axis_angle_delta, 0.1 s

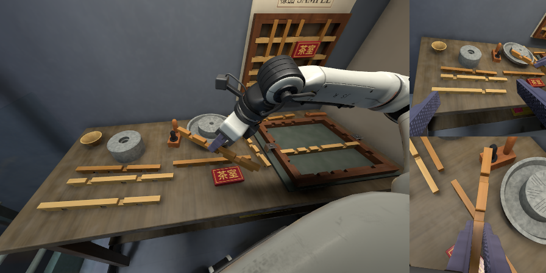R 407 -196 930, 40 22 -89, 49 -87 0, 16. L 274 334 1132, 64 -54 -55, -39 -84 38, 128. Base. Head -26 42. Camera 145 -36 1247, 67 -32 -67, -43 -90 0

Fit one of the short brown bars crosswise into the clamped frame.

right position: -1.0 -5.2 0.2; rotation: 0.04 0.07 -1.00 6.0; gripper: 0.0
left position: 0.0 0.0 0.0; rotation: 0.67 -0.04 0.74 0.1
base: 0.0 0.0 0.0
